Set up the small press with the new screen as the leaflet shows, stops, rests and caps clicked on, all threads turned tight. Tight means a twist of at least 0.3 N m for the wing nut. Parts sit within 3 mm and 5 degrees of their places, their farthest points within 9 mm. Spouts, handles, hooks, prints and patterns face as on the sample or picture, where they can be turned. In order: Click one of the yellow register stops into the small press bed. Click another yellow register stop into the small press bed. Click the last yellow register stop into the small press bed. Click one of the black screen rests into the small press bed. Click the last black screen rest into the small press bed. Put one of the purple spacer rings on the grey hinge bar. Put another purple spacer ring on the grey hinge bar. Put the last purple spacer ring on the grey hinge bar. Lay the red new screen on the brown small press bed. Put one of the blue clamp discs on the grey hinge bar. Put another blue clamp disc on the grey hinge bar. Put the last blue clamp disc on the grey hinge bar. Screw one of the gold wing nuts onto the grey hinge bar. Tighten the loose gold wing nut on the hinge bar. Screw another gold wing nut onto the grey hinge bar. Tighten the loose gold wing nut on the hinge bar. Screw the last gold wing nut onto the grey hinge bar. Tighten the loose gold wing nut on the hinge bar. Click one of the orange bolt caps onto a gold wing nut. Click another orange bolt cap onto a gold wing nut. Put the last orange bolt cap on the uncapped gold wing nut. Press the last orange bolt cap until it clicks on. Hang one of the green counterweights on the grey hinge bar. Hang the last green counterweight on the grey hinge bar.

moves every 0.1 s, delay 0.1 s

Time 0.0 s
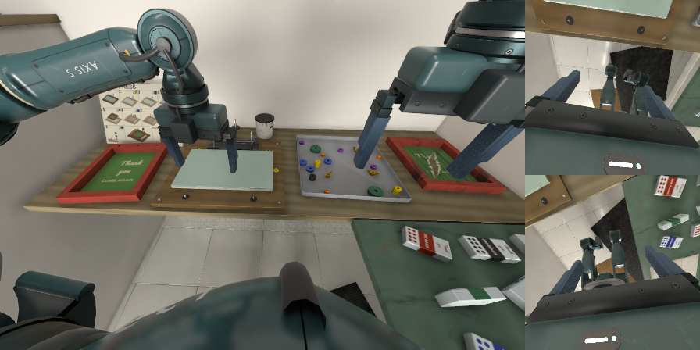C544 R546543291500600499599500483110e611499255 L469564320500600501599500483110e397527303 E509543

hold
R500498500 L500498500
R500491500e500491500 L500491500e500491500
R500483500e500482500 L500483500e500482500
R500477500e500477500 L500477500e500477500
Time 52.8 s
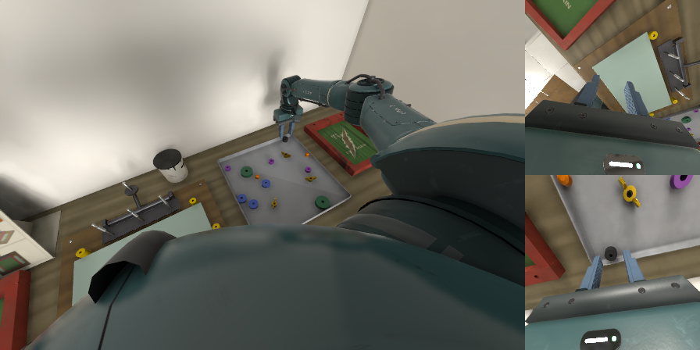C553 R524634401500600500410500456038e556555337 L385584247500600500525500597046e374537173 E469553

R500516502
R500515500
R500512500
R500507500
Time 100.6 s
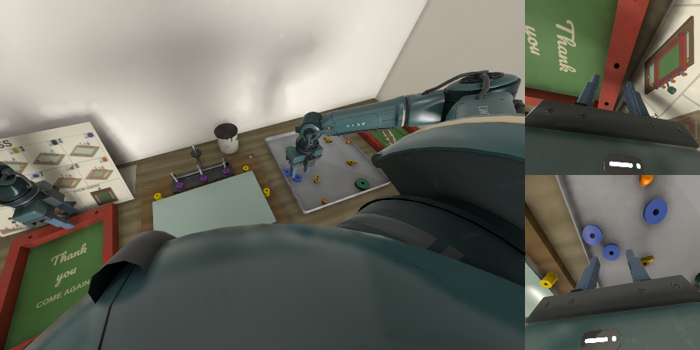C553 R533634347500600500593500538047e595546320 L349634306501600500454500589046e380558240 E469553

L500520500
L500513501
L500506500
hold
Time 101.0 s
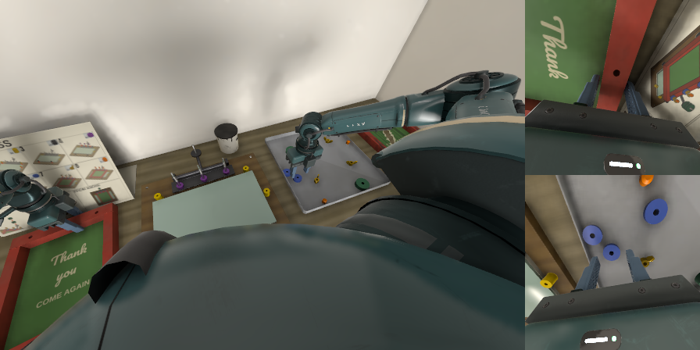C553 R533634347500600500593500538047e595546320 L349640306501600500454500589046e383562243 E469553

hold
L500500500500500500460
L500500500500500500460
L500500500500500500460
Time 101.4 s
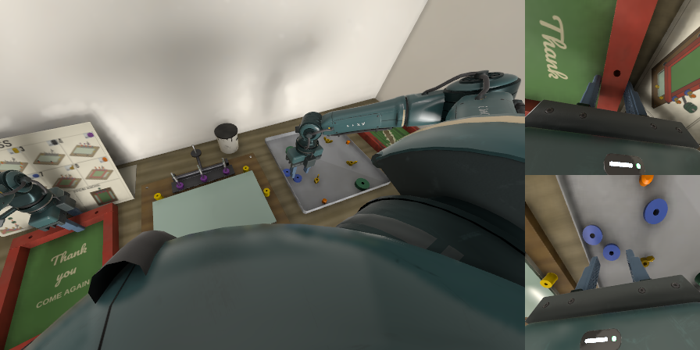C553 R533634347500600500593500538047e595546320 L349640306500600500454500589036e382562243 E469553

hold
L500499500
L500492500
L500483500
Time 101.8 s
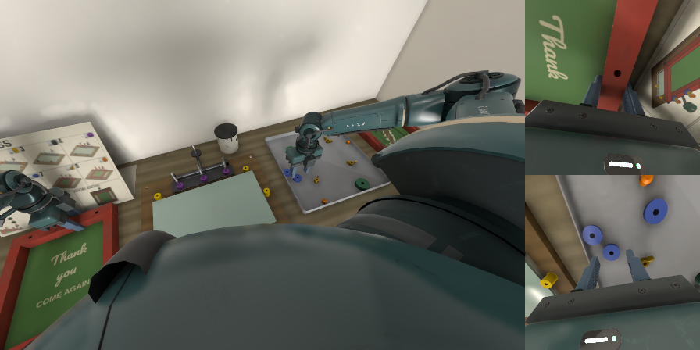C553 R533634347500600500593500538047e595546320 L349639306500600501454499589035e382561242 E469553

L501470500499500500500
L505459501
L516453505
L530454508
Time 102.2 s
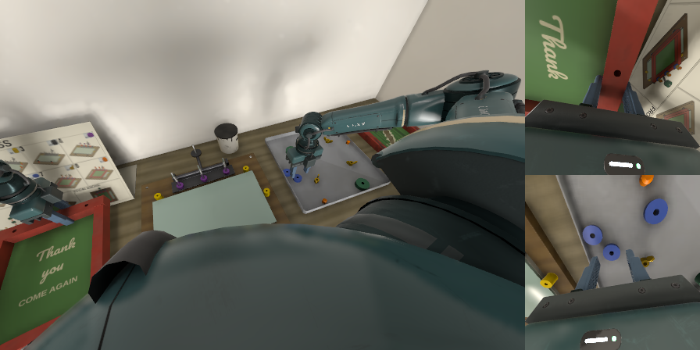C553 R533634347500600500593500538047e595546320 L352624307500600501454499589035e377553237 E469553

L544463512499501499500
L553473514499502499500
L557483516499502500500
L560489517499502500500
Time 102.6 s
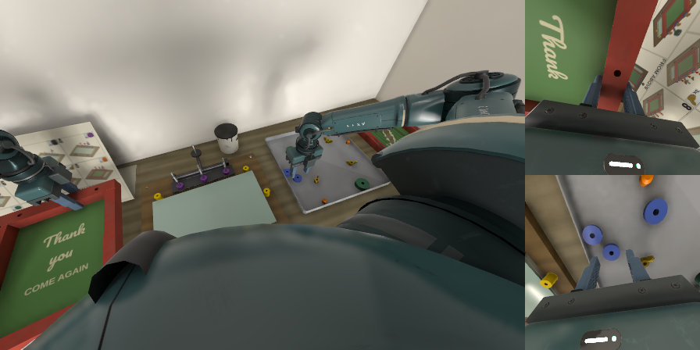C553 R533634347500600500593500538047e595546320 L373611312499600501455499589035e376548237 E469553

L562493517499503499500e510497521
L561496516e512498523
L561499516499502499500e515500526
L561500517499502499500e519503529
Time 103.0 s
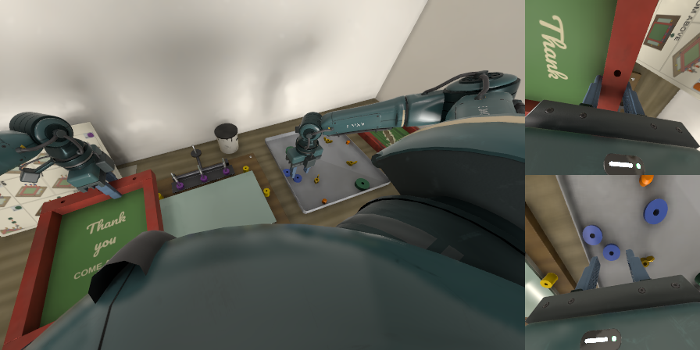C553 R533634347500600500593500538047e595546320 L399610319500600501458499591035e381547246 E469553

R500499500 L561499517499503499500e523503532
L561500516e525502531
L561501516499502500500e529502532
L560500516499502500500e533501533
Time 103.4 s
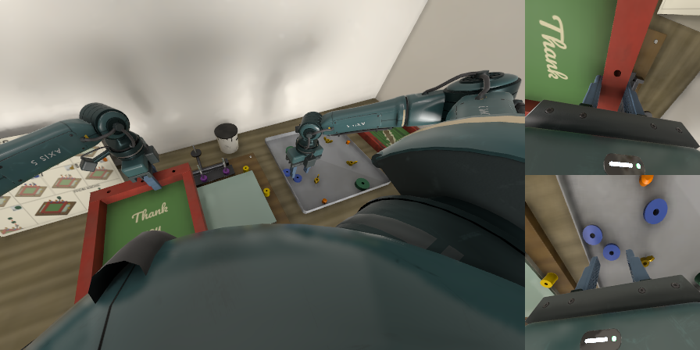C553 R533634347500600500593500538047e595546320 L425610326500600501460499592035e391549259 E469553

L558500515
L553499514499502499500
L544499512
L534499509
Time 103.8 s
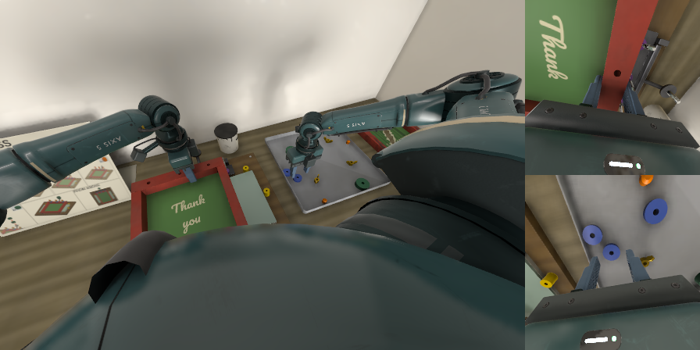C553 R533634347500600500593500538047e595546320 L448610332500600501462499592035e405549270 E469553

L524500506
L516500503
L508499501
hold
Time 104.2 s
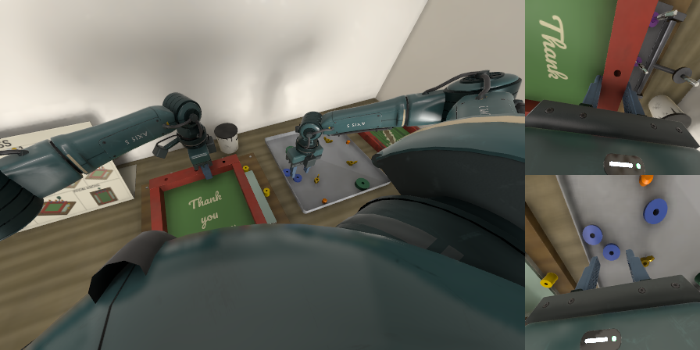C553 R533634347500600500593500538047e595546320 L456611334500600501462499593035e411549273 E469553

L500499500498500500500
hold
hold
L499499499
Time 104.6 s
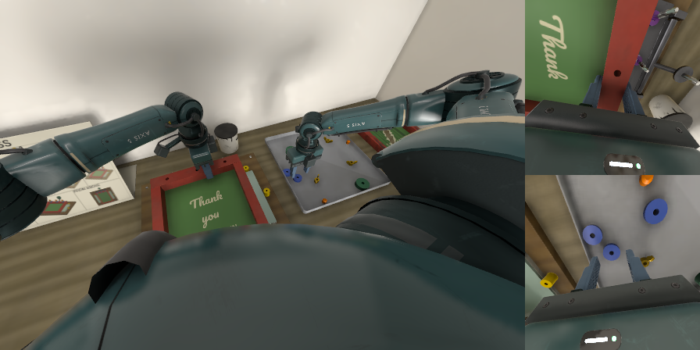C553 R533634347500600500593500538047e595546320 L456611334500600501462499593035e412549273 E469553

hold
hold
hold
L497499506
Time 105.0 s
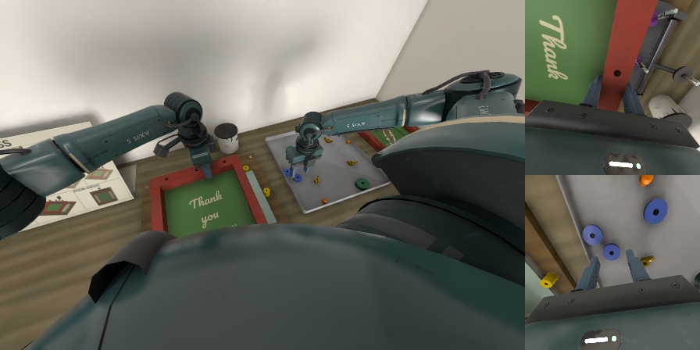C553 R533634347500600500593500538047e595546320 L456610334500600501462499593035e411549273 E469553

L494499513498500500500
L493499517
L493499518
L493500518
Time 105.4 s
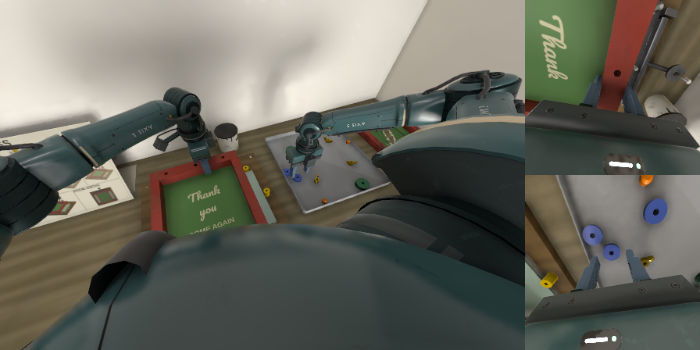C553 R533634347500600500593500538047e595546320 L453610341500600500462500593035e416549275 E469553

L493500516
L495501511
L497502507
L498505505
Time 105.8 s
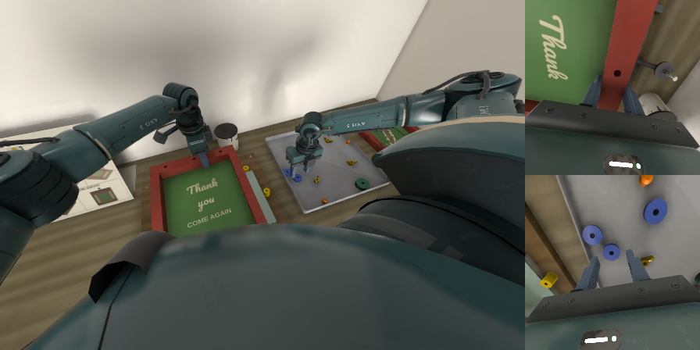C553 R533634347500600500593500538047e595546320 L451611346500600500462500593035e422549277 E469553

L498506503
L499508501
L500509500
L501511499499500501500
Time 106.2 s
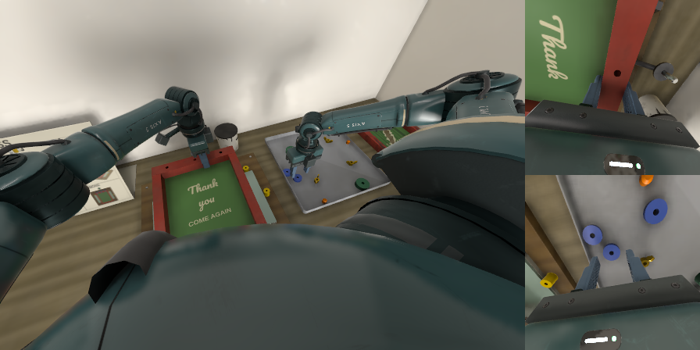C553 R533634347500600500593500538047e595546320 L450615348500600500462500593035e424551277 E469553

L502513498499500502500
L502513498499500502500
L501511498
L500506498499500500500
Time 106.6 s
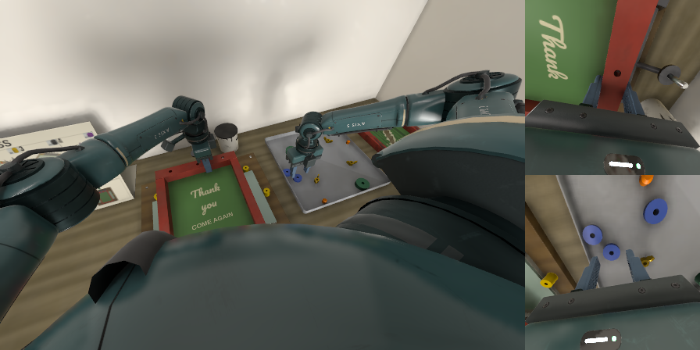C553 R533634347500600500593500538047e595546320 L451620347497600501462498593035e425553278 E469553

hold
hold
hold
L501505498
L501512498
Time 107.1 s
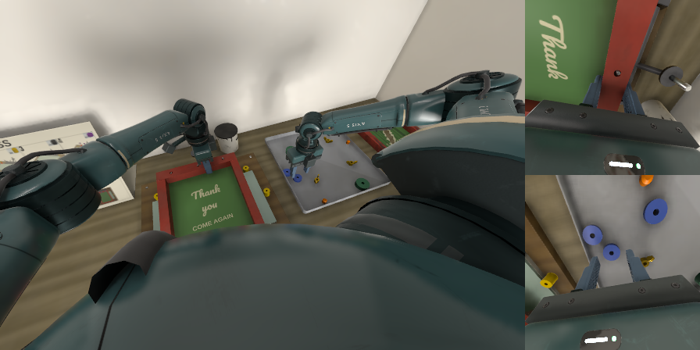C553 R533634347500600500593500538047e595546320 L451621347497600501462498593035e426554277 E469553

L501516498
L501515498498500499500
L500515499498500498500
L499514499498500497500
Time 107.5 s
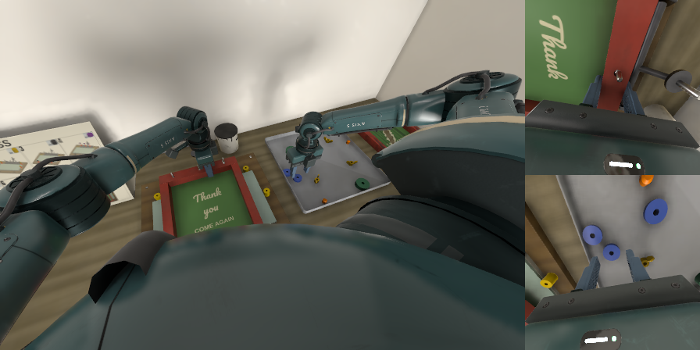C553 R533634347500600500593500538047e595546320 L451628347497600501462498593035e429558277 E469553

L499508499498500497500
hold
hold
hold
